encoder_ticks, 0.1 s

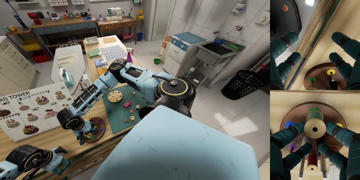R joints 76 26 -103 100 73 -73 21, 410 -54 94, 0 0 -100, 54 84 0, 23, tips 19 -20 131, 19 20 131, -19 12 129, -19 -12 129. L joints 94 26 -128 100 -93 54 66, 424 108 77, -1 0 -100, 99 -14 0, 48, tips 19 32 131, 19 -32 131, -19 -32 131, -19 32 131. Torso joints 890. Base. Head -60 50. Camera 93 -66 685, 32 -55 -77, -86 -51 0
2914,2345,871,3188,2883,1215,2282,23,19,-20,131,19,20,131,-19,12,129,-19,-12,129,3116,2344,597,3188,990,2663,2794,48,19,32,131,19,-32,131,-19,-32,131,-19,32,131,890,0,0,2048,1369,2623

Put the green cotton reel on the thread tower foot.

2896,2329,860,3160,2870,1225,2279,9,19,-16,130,19,14,129,-19,15,130,-19,-15,130,3116,2344,597,3188,990,2663,2794,48,19,32,131,19,-32,131,-19,-32,131,-19,32,131,890,0,0,2048,1370,2622
